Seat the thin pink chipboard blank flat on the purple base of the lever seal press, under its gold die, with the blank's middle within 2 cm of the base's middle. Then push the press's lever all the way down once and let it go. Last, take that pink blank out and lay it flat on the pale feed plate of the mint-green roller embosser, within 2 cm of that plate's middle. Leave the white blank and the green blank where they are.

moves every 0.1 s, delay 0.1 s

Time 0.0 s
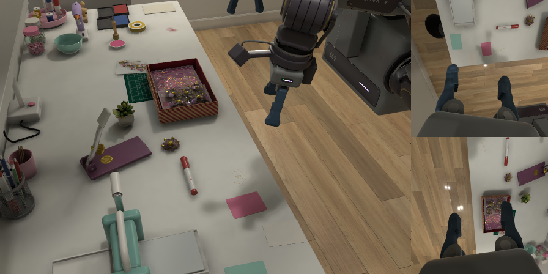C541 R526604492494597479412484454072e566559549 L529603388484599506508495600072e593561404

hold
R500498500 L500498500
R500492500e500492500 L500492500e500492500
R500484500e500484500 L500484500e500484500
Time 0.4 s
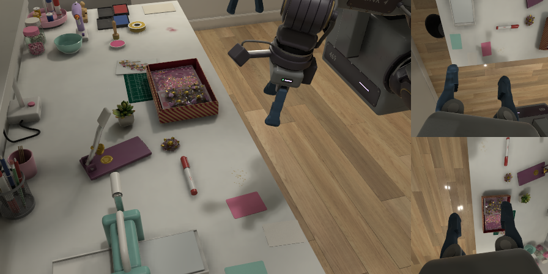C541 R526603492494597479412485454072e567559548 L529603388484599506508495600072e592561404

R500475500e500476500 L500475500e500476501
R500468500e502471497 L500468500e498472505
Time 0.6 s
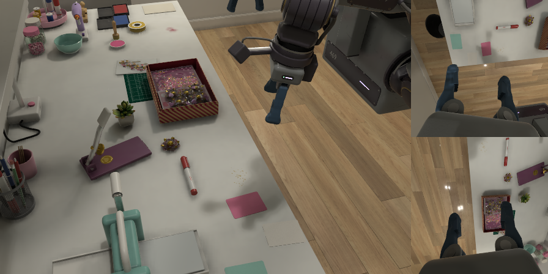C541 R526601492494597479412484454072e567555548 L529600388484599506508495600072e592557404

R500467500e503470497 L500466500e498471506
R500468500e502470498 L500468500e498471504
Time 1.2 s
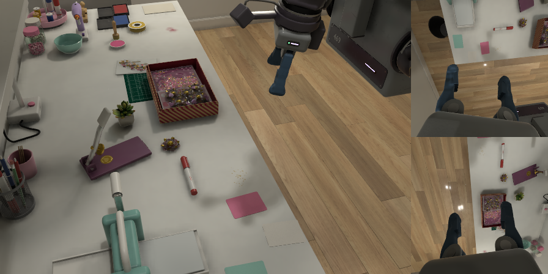C541 R526587492494597479412485454072e567544548 L529587388484599506508495600072e592546405

R500474500e499473501 L500473500e500472499
R500473500e499472501 L500473500e500472499
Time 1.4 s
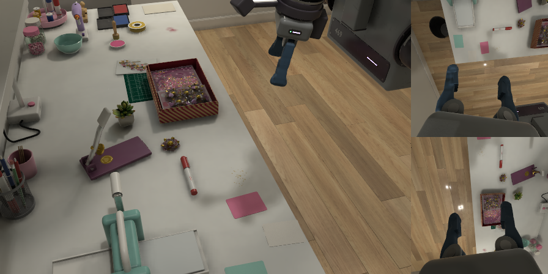C541 R526583492494598479412485454072e567539548 L529582388484599506508495600072e592542405

R500476500e497474503 L499476500e502472495
R500483500e496479504 L500483500e503477493
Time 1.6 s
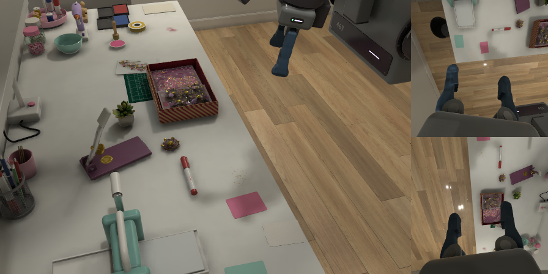C541 R526578492494597479412485454072e567535548 L529578388484599506508496600072e592537405

L500491500
hold
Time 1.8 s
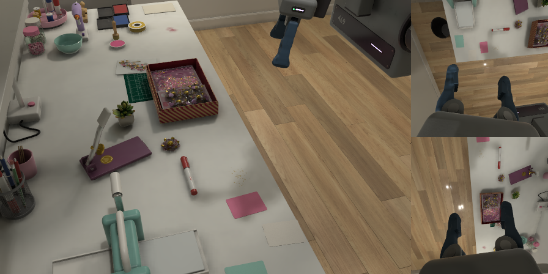C541 R526575492494597479412484454072e567531548 L529574388484599506509495600072e592533404

hold
R500499500
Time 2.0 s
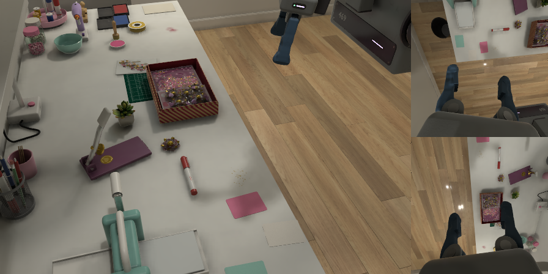C541 R526574492494597479412484454072e566530549 L529574388484599506508495600072e593532403

hold
hold
L501510502500499502464
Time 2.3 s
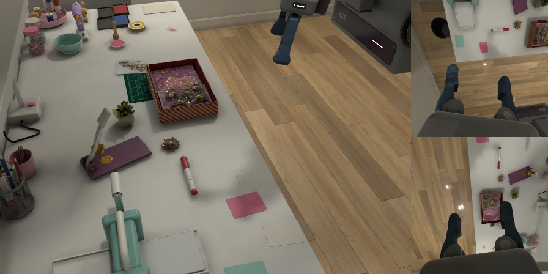C541 R526574492494597479412484454072e566530549 L529574388484599506508495600072e593532403

L502521504499498504500e520504469
L503538508498496508500e531512449
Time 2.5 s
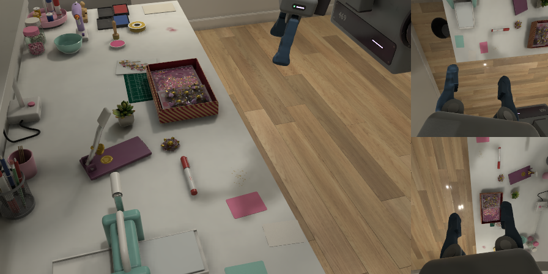C541 R526574492494597479412484454072e566530549 L529575388483598506508496600072e593532403

L504550512498494512500e534522440
L504560516498493516500e530532438
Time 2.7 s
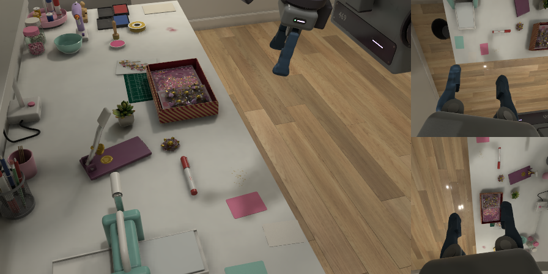C541 R526574492494597479412485454072e566530549 L530582389480598504506497600060e597533396

L505565518498492518500e524537445
L505567518498492518500e516536456
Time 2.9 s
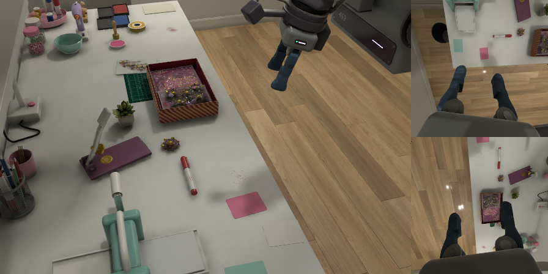C541 R526574492494597478412485454072e566530549 L531592391472596501502499600042e602537386

L506569518498492518500e508533466
L506570518498492517500e499530475
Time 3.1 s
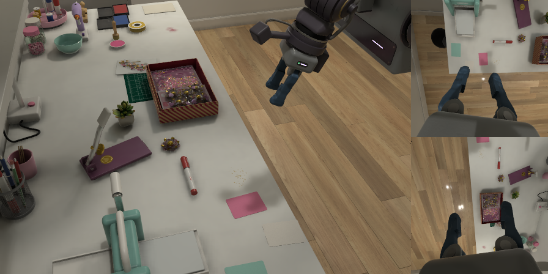C541 R526574492494597479412485454072e566530549 L531605395461592497496502600036e605545376

L507570519498492517500e489528482
L507571519498492517500
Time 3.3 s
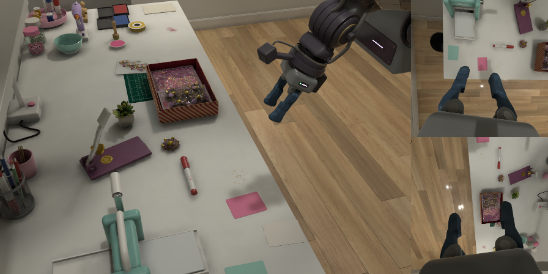C541 R526574492494597479412485454072e566530549 L532616397453588493492503600036e604550372

L508571518499492517500
L508571518499492517500
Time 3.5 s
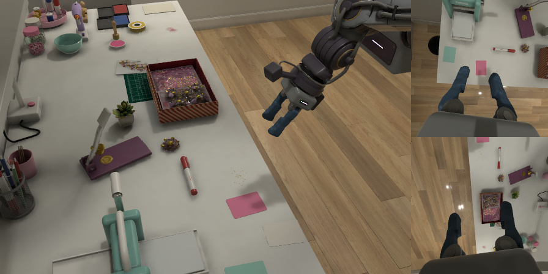C541 R526574492494598479412485454072e566530549 L533625399447584491488503599036e602552372

L508571517498492516500
L508570517498492516500e441548513
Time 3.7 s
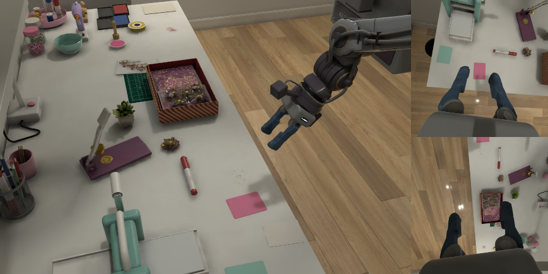C541 R526574492494598479412485454072e566530549 L534639403439578487482503598036e592558372

L508569517498492516500e449572507
L508566517498493515500e464584503
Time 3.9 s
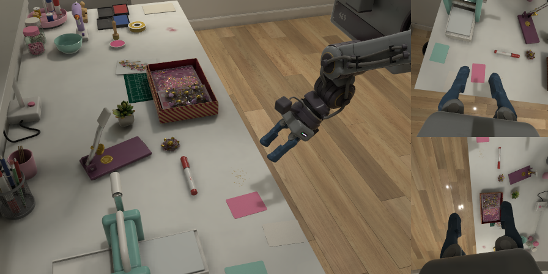C541 R526574492494598479412485454072e566530549 L535650405433572483477502597036e583567374

L508563515498493514500e471574508
L505560511498494512500e469550523
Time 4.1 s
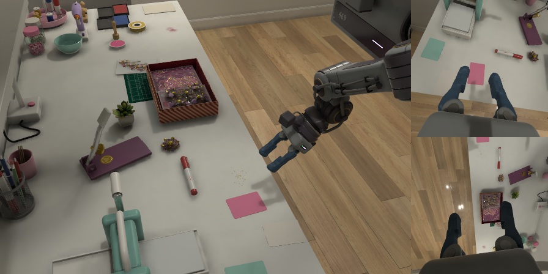C541 R526574492494598479412485454072e566529549 L535660408428567480474501596036e578580374

L501556507498494510500e464535536
L495553503498496508500e465528542
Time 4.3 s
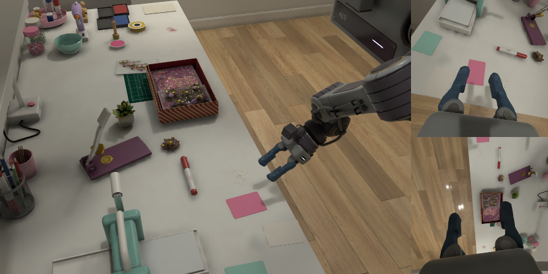C541 R526574492494598479412485454072e566530549 L536669409425562476470500595036e573587379

L489549500498498506500e470527542
L487542498e481525531
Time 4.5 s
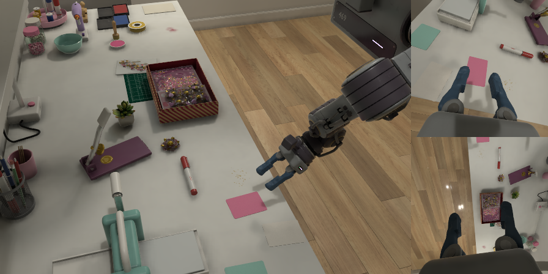C541 R526574492494598479412485454072e566530549 L535675410424559474468500595036e570589382

L488532497
L491521498500500500500
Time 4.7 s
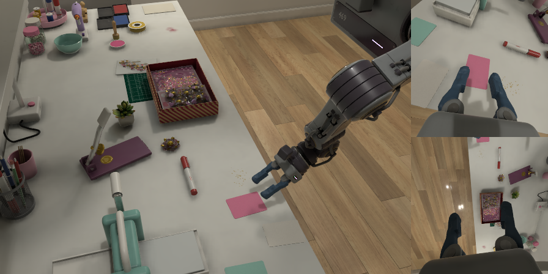C541 R526574492494598479412485454072e566530549 L533682409423557473468500595036e566594388

L495513499
L497506499500500500500
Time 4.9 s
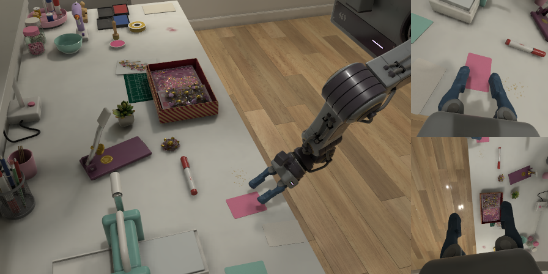C541 R526574492494598479412485454072e566530549 L531685409423557473467500595036e565597390

L499503500
hold
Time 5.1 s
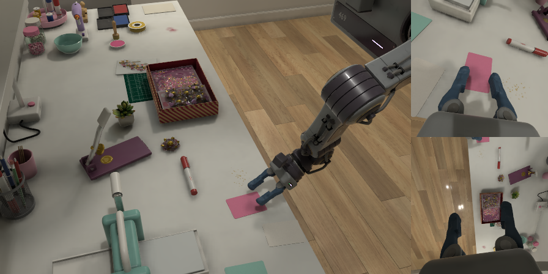C541 R526574492494597479412484454072e566530549 L531686409422557473468500595036e565597391

hold
hold
L492503497e503503496
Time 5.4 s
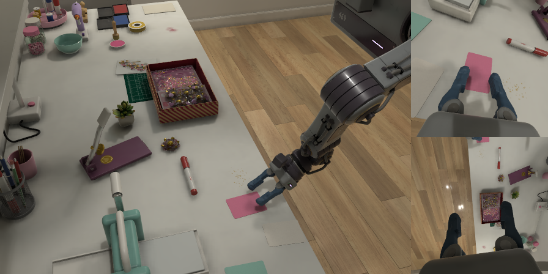C541 R526574492494597479412485454072e566530549 L531686409422557473468500595036e565598391

L484505494e506505492
L478508492e507510492
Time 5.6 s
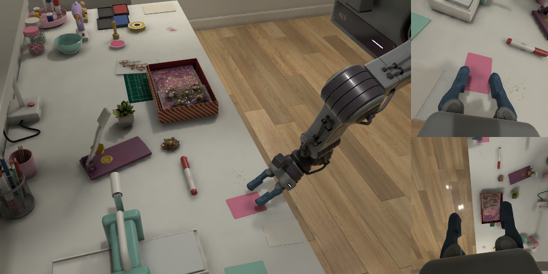C541 R526574492494597479412485454072e566530549 L529687408423557473468500595036e565598390

L477509492e507510493
L483512495
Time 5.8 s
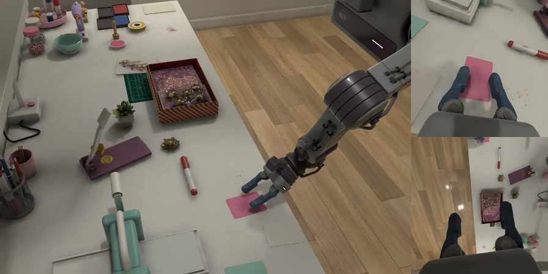C541 R526574492494597479412484454072e566530549 L526688407423557473467500595036e566599389

L489513497
L501511500
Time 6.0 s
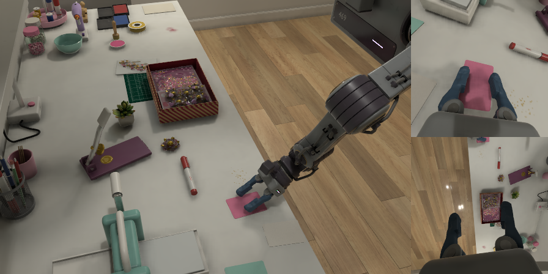C541 R526574492494597479412484454072e566530549 L523690406423557473467500595036e567601388

L512506503500501500500
L524504507500502500500
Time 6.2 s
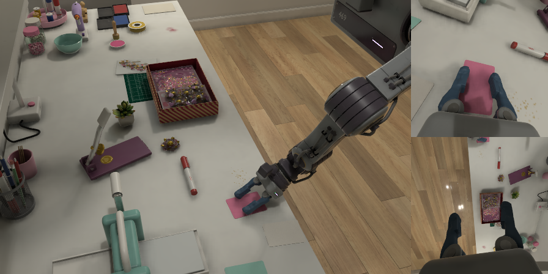C541 R526574492494597479412484454072e566530549 L523691406422557473467500595036e567603389

L533504510500503499500
L538504511501503499500
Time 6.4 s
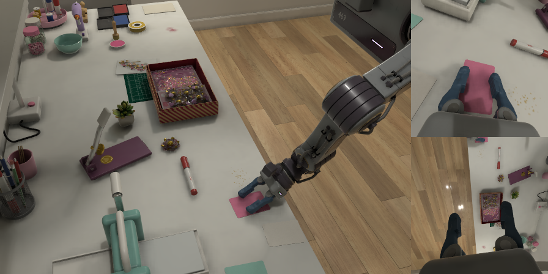C541 R526574492494597479412484454072e566530549 L527691407422556474469500595036e566602391

L541504511501503499500
L541504511500503499500
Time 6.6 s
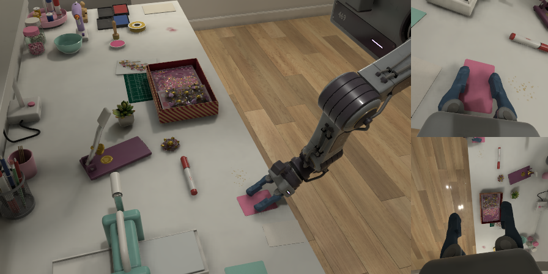C541 R526574492494597479412484454072e566530549 L533691409421556476471500596036e564602394

L540504511500503498500
L536504509500503498500
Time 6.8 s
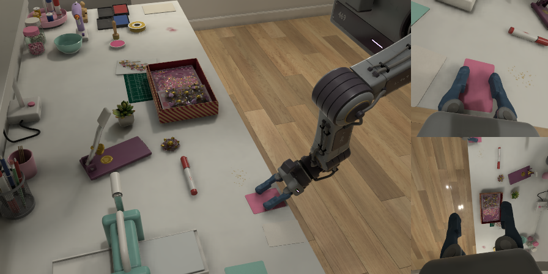C541 R526574492494597479412484454072e566530549 L539691411420556477472500596036e562603398

L530504508
L521503505
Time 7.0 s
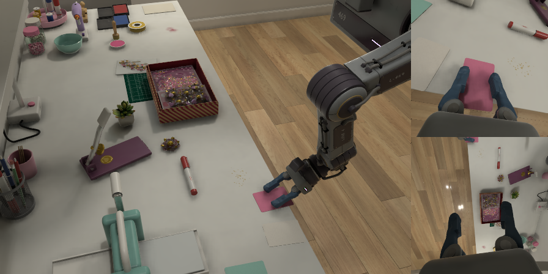C541 R526574492494597479412484454072e566530549 L544691412420557478474500597036e561603402

hold
hold
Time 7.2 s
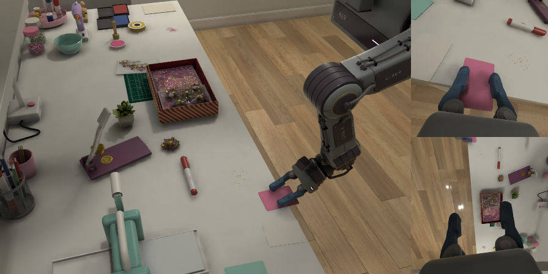C541 R526574492494597479412484454072e566530549 L546691412420556478474500597036e561604403

hold
hold
L503498501500500499536
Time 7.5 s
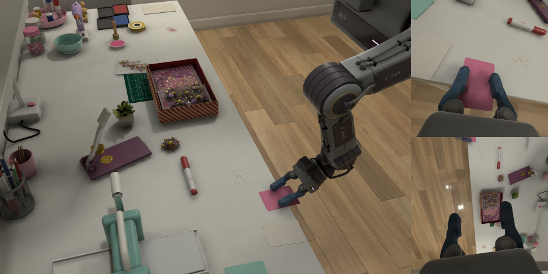C541 R526574492494597479412484454072e566530549 L546691412420556478474500597036e561604403

L502493500
L507491502
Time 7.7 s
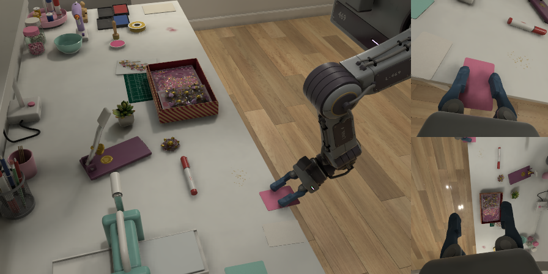C541 R526574492494597479412484454072e566530549 L546691413420557479474500597036e561604403

L510492503500499500500
L515497504
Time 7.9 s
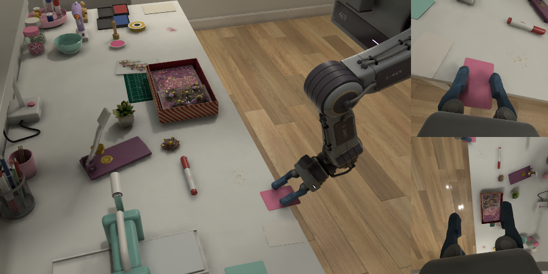C541 R526574492494597479412485454072e566530549 L547690413421557478474500597041e560602403

L517502505501498500500
R500500500 L513505503
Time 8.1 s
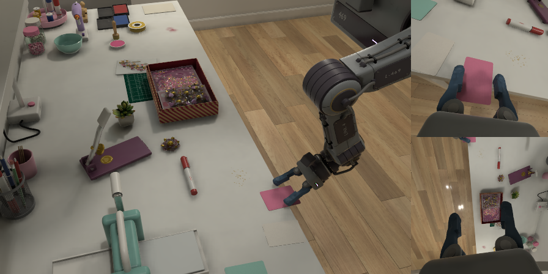C541 R526574492494597479412484454072e566530549 L549689413421557478474500596057e560603404

L509508502500499500500
L505510501
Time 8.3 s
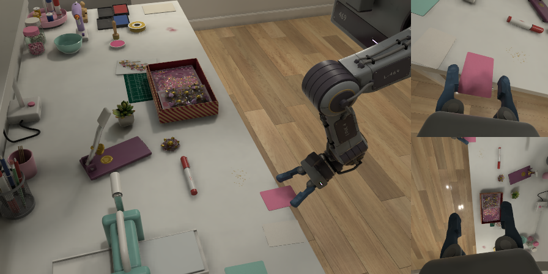C541 R526574492494597479412485454072e566530549 L552690414421557478472500596072e560605406

L503510501
L502508501
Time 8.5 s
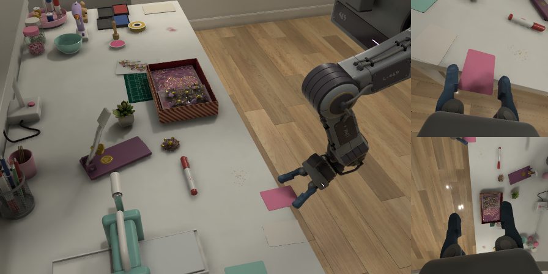C541 R526574492494597479412485454072e566530549 L552691414421557477472500596072e560606406

hold
hold
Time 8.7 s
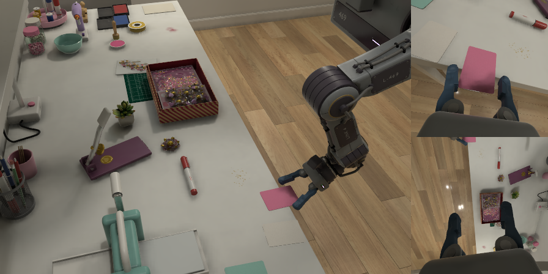C541 R526574492494597479412485454072e566530549 L553692414421557477472500596072e561607406

hold
hold
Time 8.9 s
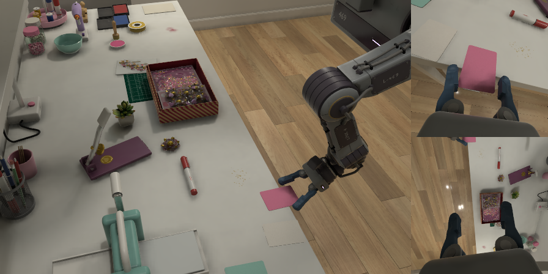C541 R526574492494597479412485454072e566530549 L553693414421557477472500596072e561608406

L500500500500500500486
hold
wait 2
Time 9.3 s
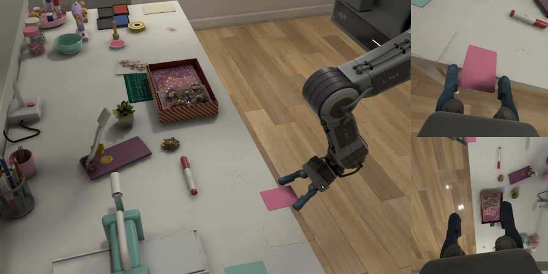C541 R526574492494597479412485454072e566530549 L553693414421557477472500596068e561608406

hold
hold
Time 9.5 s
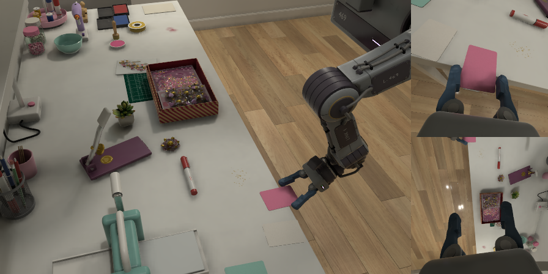C541 R526574492494597479412485454072e566530549 L553693414421557477472500596063e561608406

L501496500
L501488500500500500493
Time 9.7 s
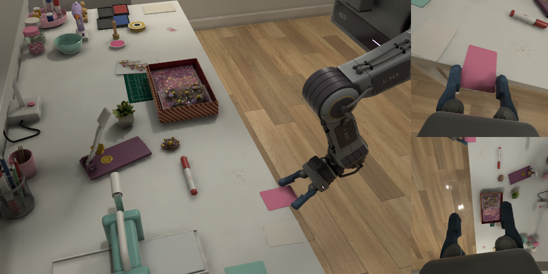C541 R526574492494597479412485454072e566530549 L553693414421557477472500596063e561608406

L500478500500500500504
L496469499
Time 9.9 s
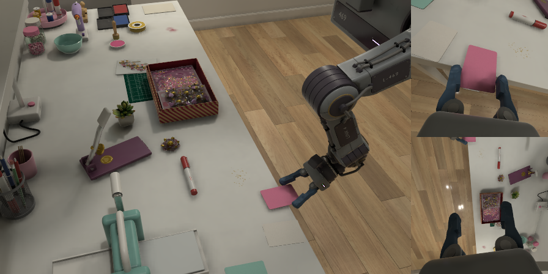C541 R526574492494597479412485454072e566530549 L553691415421557477472500596062e561607406

L490461497e494460490
L483454495
